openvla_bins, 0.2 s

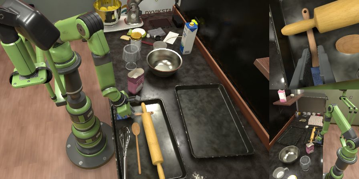R -3 124 973, 44 53 73, 16 75 -64, 18. Camera 1591, 1 -65 -76

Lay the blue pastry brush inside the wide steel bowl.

121 131 122 128 122 132 20
